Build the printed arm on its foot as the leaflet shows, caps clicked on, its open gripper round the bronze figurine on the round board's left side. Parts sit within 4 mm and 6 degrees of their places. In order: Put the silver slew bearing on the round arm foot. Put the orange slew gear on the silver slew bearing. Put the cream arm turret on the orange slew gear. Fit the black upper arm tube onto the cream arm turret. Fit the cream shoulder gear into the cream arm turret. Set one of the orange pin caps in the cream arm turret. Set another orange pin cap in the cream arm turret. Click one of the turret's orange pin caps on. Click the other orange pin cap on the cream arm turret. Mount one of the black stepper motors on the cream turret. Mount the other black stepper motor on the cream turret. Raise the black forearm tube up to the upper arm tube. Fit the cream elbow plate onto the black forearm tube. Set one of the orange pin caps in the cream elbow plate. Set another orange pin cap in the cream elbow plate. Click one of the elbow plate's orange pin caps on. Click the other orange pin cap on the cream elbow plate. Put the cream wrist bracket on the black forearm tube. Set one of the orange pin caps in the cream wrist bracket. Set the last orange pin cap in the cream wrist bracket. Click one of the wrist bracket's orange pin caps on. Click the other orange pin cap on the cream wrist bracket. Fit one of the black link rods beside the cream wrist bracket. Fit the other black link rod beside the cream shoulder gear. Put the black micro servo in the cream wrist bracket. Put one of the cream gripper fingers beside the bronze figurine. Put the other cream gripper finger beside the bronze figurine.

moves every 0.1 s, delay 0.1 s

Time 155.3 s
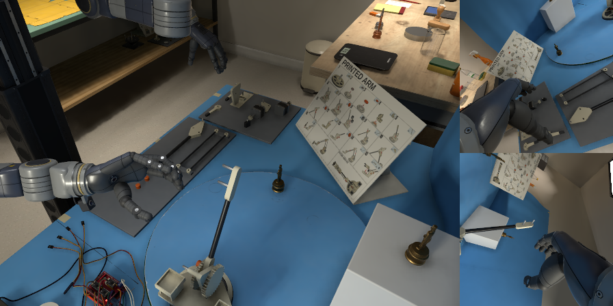C540 R467620360576517437565468569065t515507624i521586625m504587625r487588622l474586610e333622370 L479641530500600500414500550096t515512623i521394624m504394625r487393622l472396602e464578474

R486497489526507500500e491475487
R485502489526508502500e491474488
R483506489526509504500e491471489
R481512490526511506500e491470490
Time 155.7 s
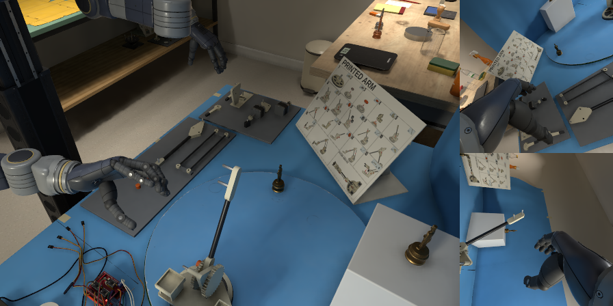C540 R460622355567544440573447543065t515507624i521586625m504587625r487588622l474586610e329610365 L479641530500600500414500550096t515512623i521394624m504394625r487393622l472396602e464578474

R478516491525512507500e491471492
R476519492524512508500e491471493
R474521494522513510500e493471494
R471522496521513511500e494471496
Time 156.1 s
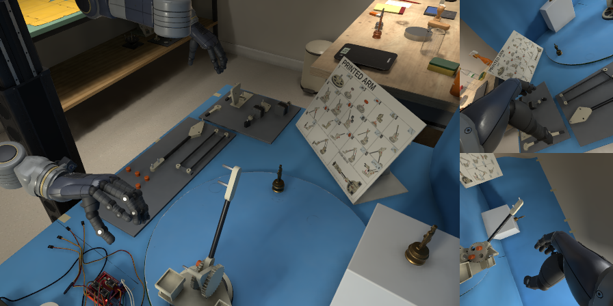C540 R449631351550571451584447508065t515507624i521586625m504587625r487588622l474586610e324598362 L479641530500600500414500550096t515512623i521394624m504394625r487393622l472396602e464578474

R469523497520514511500e494472497
R469522499519514511500e495472497
R468521500517514511500e496473498
R468519502515513511500
